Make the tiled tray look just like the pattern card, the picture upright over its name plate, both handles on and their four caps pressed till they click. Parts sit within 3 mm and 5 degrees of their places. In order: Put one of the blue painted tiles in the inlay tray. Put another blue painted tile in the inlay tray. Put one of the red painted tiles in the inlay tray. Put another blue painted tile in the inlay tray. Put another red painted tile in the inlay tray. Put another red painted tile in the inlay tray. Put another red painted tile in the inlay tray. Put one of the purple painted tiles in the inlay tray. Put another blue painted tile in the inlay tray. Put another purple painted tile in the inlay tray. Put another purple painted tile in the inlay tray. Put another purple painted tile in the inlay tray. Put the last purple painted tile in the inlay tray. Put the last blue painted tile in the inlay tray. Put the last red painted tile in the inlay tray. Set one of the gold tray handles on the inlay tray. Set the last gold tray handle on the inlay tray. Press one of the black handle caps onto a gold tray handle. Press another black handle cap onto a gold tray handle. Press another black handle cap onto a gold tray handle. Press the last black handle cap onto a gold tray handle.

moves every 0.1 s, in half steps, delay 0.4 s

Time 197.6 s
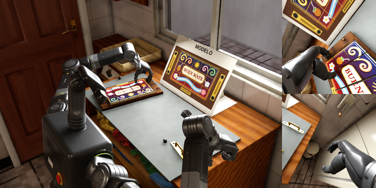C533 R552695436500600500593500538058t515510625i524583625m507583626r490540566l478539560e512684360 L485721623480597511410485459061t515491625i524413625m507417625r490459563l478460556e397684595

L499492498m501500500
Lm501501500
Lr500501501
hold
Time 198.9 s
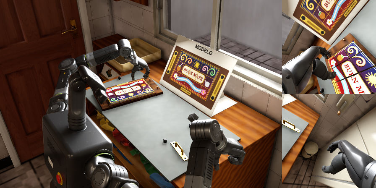C533 R559698432500600500593500538058t515510625i524583625m507583626r490540566l478539560e511686359 L479713619482598509411488456058t515490625i524416625m507417625r490460566l479461560e393682595

R514504492 L407456434494482485500
L419462441493484488500
L439472457495488491500
L459480471497492495500
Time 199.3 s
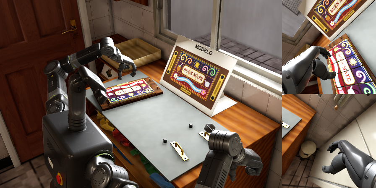C533 R569702425499600500592501539058t515510625i524583625m507583626r490540566l478539560e509690357 L464704608490599505415494448058t515490625i524416625m507417625r490460566l479461560e375683592

R500498500 L480490486
hold
hold
L500498500
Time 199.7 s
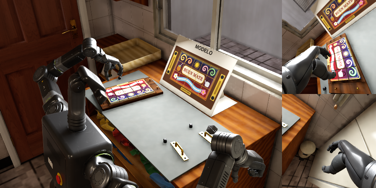C533 R571703424500600500592500539058t515510625i524583625m507583626r490540566l478539560e509690357 L448696595500600501422500438058t515490625i524416625m507417625r490460566l479461560e362687588

hold
B500503500
B499510500
B498521500
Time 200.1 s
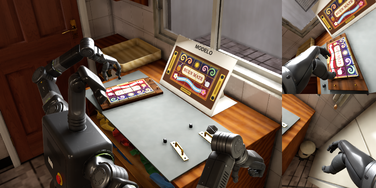C533 R571703424500600500592500539058t515510625i524583625m507583626r490540566l478539560e509690357 L446695594500600500422500437058t515490625i524416625m507417625r490460566l479461560e360688587

B497534500
B497545500
B496553500
B496559501
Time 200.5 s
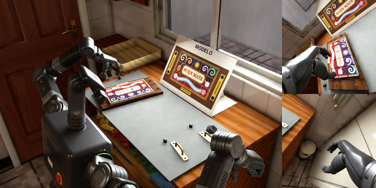C533 R571703425499600500592500539058t515510625i524583625m507583626r490540566l478539560e508690358 L446695595500600500422500437058t515490625i524416625m507417625r490460566l479461560e360688588

B495565501
B495568500
B495568500
B495566501
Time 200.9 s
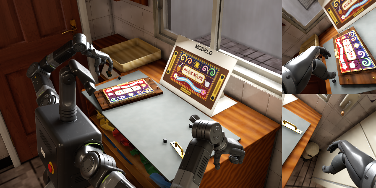C533 R558702442500600500592500539058t515510625i524583625m507583626r490540566l478539560e498690372 L433695612500600500422500437058t515490625i524416625m507417625r490460566l479461560e349688602

B495563501
B495557500
B496549500
B497541500
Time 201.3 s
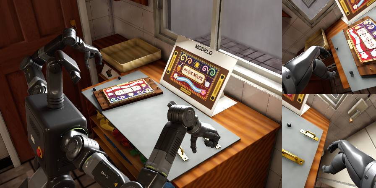C533 R540702464500600500592500539058t515510625i524583625m507583626r490540566l478539560e481690394 L415695634500600500422500437058t515490625i524416625m507417625r490460566l479461560e332688624

B498530500
B499518500
hold
hold
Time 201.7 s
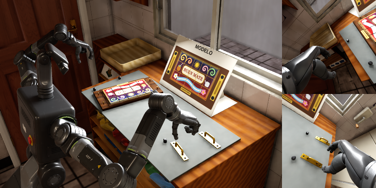C533 R526702482500600500592500539058t515510625i524583625m507583626r490540566l478539560e466690413 L401695652500600500422500437058t515490625i524416625m507417625r490460566l479461560e317688642

hold
hold
hold
R497496502
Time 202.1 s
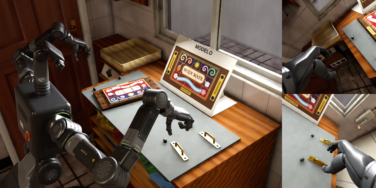C533 R522702488500600500592500539058t515510625i524583625m507583626r490540566l478539560e461690420 L397695657500600500422500437058t515490625i524416625m507417625r490460566l479461560e312688649

hold
hold
R501514497t500501500i500499500m500499500
R500532496t500506500i500493500m500493500
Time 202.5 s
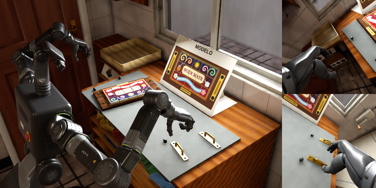C533 R523703487500600500592500539058t515510625i524583625m507583626r490540566l478539560e461690419 L397695656500600500422500437058t515490625i524416625m507417625r490460566l479461560e312688649

R499552494t500512500i500488500m500488500
R499558494t500511500i500488500m500487500
R499552494t500511500i500495500m500494500
R500536496t500503500i500495500m500495500
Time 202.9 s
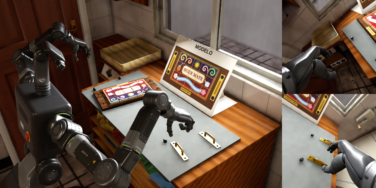C533 R523705487500600500592500539057t515510625i524583625m507583626r490540566l478539560e461691419 L397695656500600500422500437058t515490625i524416625m507417625r490460566l479461560e312688649

R499518498t500504500
Rt501503499m499496499
Rt500502500m500499500
hold
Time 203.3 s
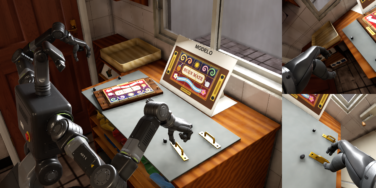C533 R523715485500600500592500539032t515524625i524571626m507570626r490540566l478539560e457695417 L397695656500600500422500437058t515490625i524416625m507417625r490460566l479461560e312688649

Rm500501500
hold
hold
R501498497
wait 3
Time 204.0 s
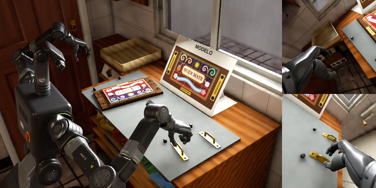C533 R523717485500600500592500539027t515526625i524567626m506567625r490540566l478539560e457696416 L397695656500600500422500437058t515490625i524416625m507417625r490460566l479461560e312688649

R498510501t500503500i500499500
R498520501499502498500t501507498i500497499m500498499r500500499l501501499
R498524501t500503500i500497500m500498500r500500501l501500500
R498520501500502500500t500503499i500499500m500499500r500500501
Rt500506499i500498500m500498500r500500498l500500499
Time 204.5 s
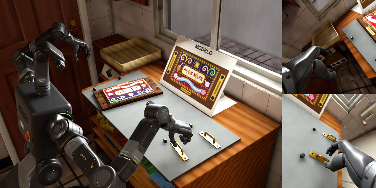C533 R523717485500600500592500539027t515526625i524567626m506567625r490540566l478539560e457696416 L397695656500600500422500437058t515490625i524416625m507417625r490460566l479461560e312688649

Rt500499500i500499500m500499500r500500499l500501500
Rr500500501l500501500
Ri500501500r500500501l500500501
hold
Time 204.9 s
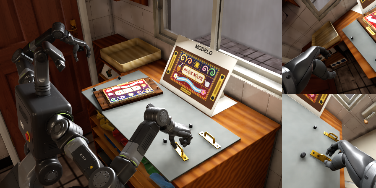C533 R523721485500600500593500538020t515530624i524565625m506566625r490540566l479539560e456697415 L397695656500600500422500437058t515490625i524416625m507417625r490460566l479461560e312688649

Rt500504500i500495500m500496500
Ri500496500
Ri500495500m500496500
Rt500503500i500495500m500495500
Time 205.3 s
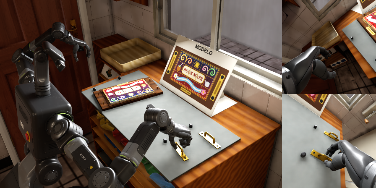C533 R523722485500600500593500538020t515530624i524564625m506565625r490540566l479539560e456697415 L397695656500600500422500437058t515490625i524416625m507417625r490460566l479461560e312688649

Rt500503500i500495500
Rt500503500i500495500m500495500
Rt500503500i500501500m500495500
Rt500501500i500498500m500499500
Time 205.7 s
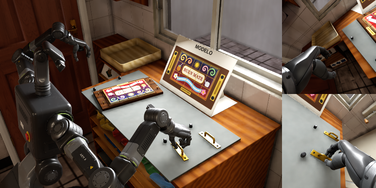C533 R523722485500600500593500538012t515534624i524560625m506561625r490540566l479539560e456697415 L397695656500600500422500437058t515490625i524416625m507417625r490460566l479461560e312688649

Rt500505498i499496498m500499498r500500499l500500499
Rt501510497i499494498m500496497r500500497l501500497
hold
Rr500500497l501500497
R499490505t501509497r500500497l501500497
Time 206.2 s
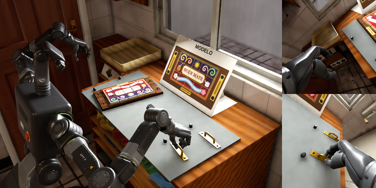C533 R523722485500600500593500538007t515535625i524557626m506557626r490540566l479539560e456697415 L397695656500600500422500437058t515490625i524416625m507417625r490460566l479461560e312688649

R498472513i499495498
R494456536r500500497l500500498
R489452567
R481460597r500501497l500500498
